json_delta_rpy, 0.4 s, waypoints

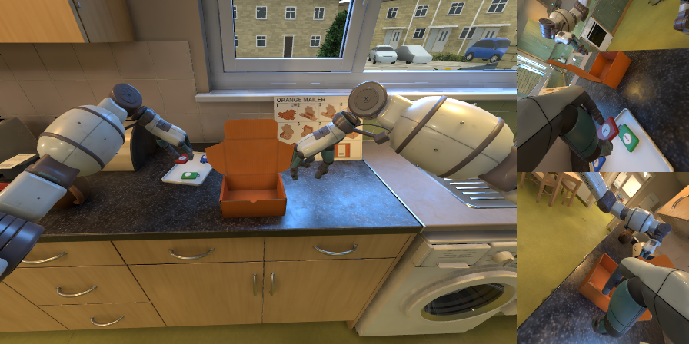R 734 -151 139, 18 1 -98, -8 100 0, 31, tips 21 22 153, 22 94 155, 8 54 93. L 901 291 113, 39 -6 -92, 22 98 2, 20, tips 22 -30 153, 23 -86 155, 9 -55 79. Base. Head 0 34. Camera 228 0 490, 83 0 -56, 0 -100 0

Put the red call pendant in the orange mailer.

{"right": {"position": {"x": -0.4, "y": -0.1, "z": -0.5}, "rotation": {"roll": -0.1, "pitch": 0.0, "yaw": 0.0}, "thumb": {"thumb_x": 0.1, "thumb_y": -0.1, "thumb_z": 0.0}, "index": {"index_x": -0.2, "index_y": 0.1, "index_z": 0.0}, "middle": {"middle_x": 0.0, "middle_y": -0.1, "middle_z": 0.3}}, "left": {"position": {"x": -115.8, "y": -47.0, "z": 19.6}, "rotation": {"roll": -1.0, "pitch": 0.2, "yaw": 7.1}, "grip": 0.05, "thumb": {"thumb_x": 1.0, "thumb_y": -14.0, "thumb_z": -3.3}, "index": {"index_x": 1.7, "index_y": 12.7, "index_z": -3.2}, "middle": {"middle_x": 0.0, "middle_y": -0.2, "middle_z": -0.2}}, "head": {"pan": -0.1, "tilt": 0.0}}
